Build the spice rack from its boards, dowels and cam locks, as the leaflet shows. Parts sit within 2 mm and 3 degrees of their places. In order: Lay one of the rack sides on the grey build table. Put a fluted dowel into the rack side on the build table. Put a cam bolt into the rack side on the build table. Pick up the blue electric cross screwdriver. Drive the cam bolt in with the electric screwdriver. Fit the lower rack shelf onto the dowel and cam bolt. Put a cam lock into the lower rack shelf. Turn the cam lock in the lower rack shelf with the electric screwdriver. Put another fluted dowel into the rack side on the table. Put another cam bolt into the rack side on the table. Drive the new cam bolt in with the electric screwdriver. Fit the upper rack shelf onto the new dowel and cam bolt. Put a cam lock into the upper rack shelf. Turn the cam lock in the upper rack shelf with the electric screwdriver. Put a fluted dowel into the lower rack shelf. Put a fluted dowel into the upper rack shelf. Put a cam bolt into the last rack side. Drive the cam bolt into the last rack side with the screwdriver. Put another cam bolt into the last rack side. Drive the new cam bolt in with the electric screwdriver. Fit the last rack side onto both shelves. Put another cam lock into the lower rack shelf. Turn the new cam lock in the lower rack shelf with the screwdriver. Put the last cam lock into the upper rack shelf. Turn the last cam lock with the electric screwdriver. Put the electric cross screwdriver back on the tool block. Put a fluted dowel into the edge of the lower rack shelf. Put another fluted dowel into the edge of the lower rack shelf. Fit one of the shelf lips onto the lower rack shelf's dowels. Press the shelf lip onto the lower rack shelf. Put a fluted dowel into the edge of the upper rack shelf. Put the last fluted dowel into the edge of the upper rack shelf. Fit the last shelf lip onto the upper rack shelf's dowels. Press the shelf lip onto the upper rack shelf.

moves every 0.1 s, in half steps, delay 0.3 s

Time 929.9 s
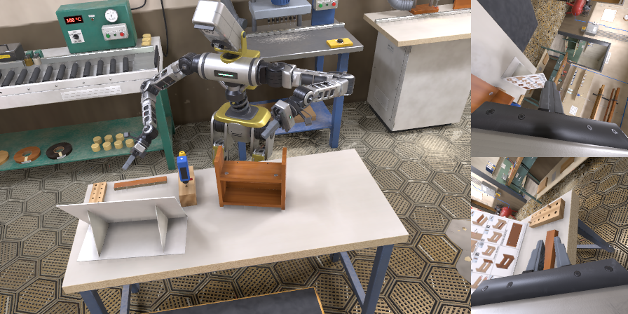C538 R348781604444545430460560570020e371733708 L511694529429536440474407475000e599692612

R447490459548494507500
R457490469537494504500
R477494483522496501500
hold
R500498500
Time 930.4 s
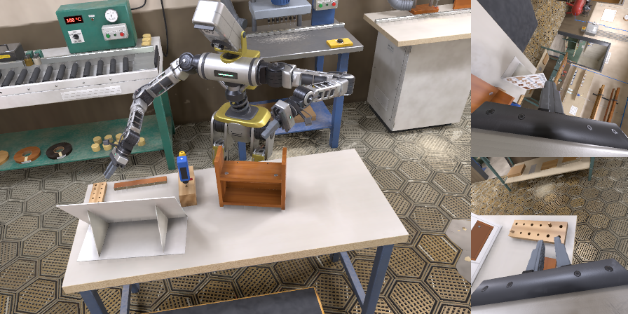C538 R331780590438566458453513587020e368731682 L511694529429536440474407475000e599692612

hold
hold
hold
hold
R481504490
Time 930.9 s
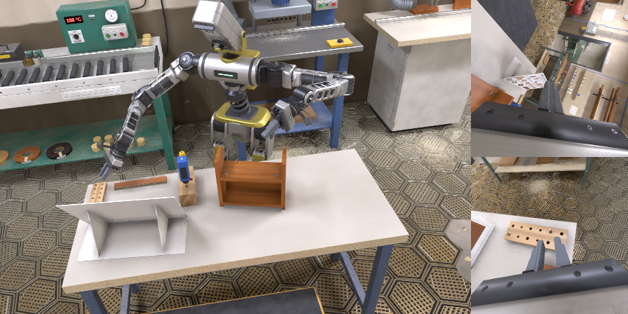C538 R326779587439571466451500587020e368730677 L511694530429536440474407475000e599692612

R461508481
R454514476
R451520475
R468528484
R487534494
R497530499
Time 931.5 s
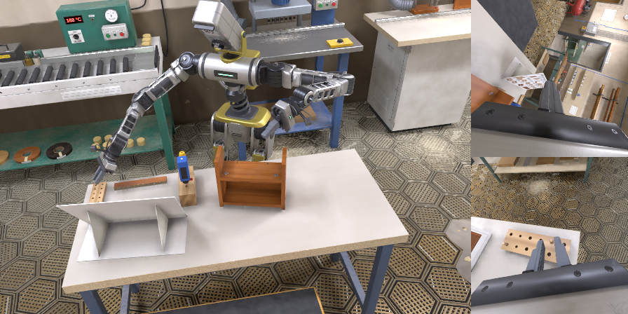C538 R318781583439571466451500587020e370729671 L511694530429536440474407475000e599692612

R500522500
R500512500
hold
hold
hold
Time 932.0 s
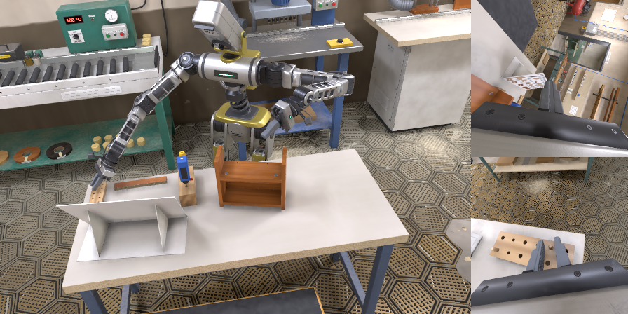C538 R315789581439571466451500587020e373731666 L511694530429536440474407475000e599692612

R500500500500500500480
hold
hold
hold
R500486500
R500464500
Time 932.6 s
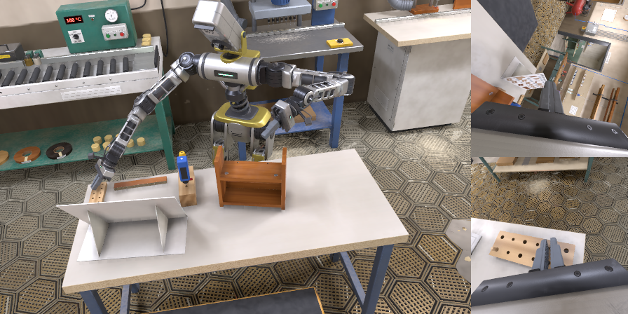C538 R315789581439571466451500587006e373731665 L511694530429536440474407475000e599692612

R516442500499494498500
R547430501499486494500
R578430499499478491500
R602438492499472487500
R612442486499470487500
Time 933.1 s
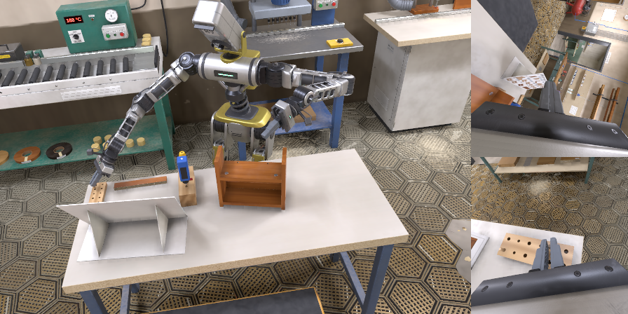C538 R316784581439571465451500587006e371729669 L511694529429536440474407475000e599692612

R611436480497470488500
R608430479497472488500
R610430478498472489500
R610432478499474491500
R611434480501474490500
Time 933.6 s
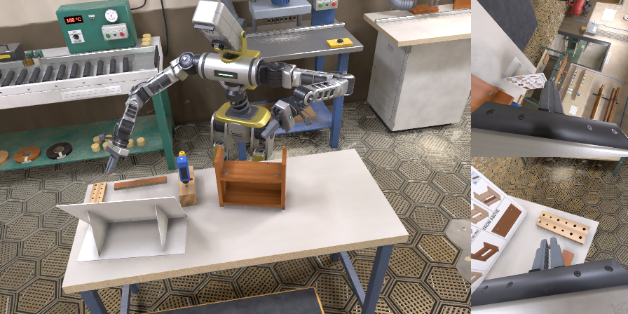C538 R343763578458575450430508571006e365724678 L511694530428536440474407475000e599692612

R614436485501474490500
R617440491501474490500
R619448494502472492500
R620454500503472494500
R622464508503472494500
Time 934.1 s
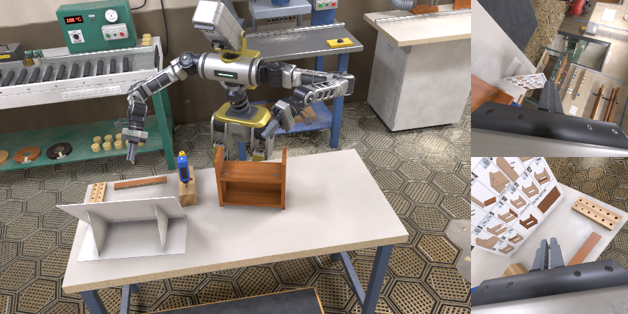C538 R374744574478578441416515552006e365721672 L511694529429536440474407475000e599692612

R625472513505472493500
R627482520505474493500
R627494524506474494500
R625504530505474497500
R625512532503474498500e542520453
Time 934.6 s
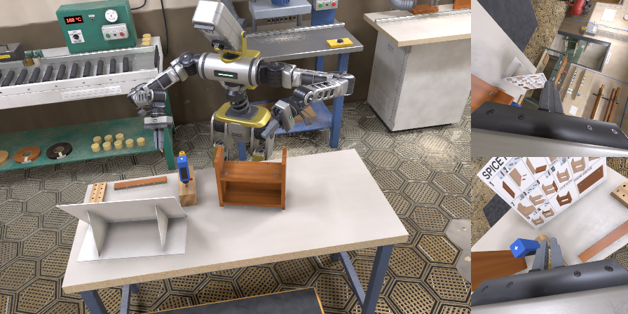C538 R408733575499581441406520528006e370719660 L511694530429536440474407475000e599692612

R622520532502476499500e549524453
R619528531500480500500
R618534525496482505500
R617536516491482508500
R612534503486486512500
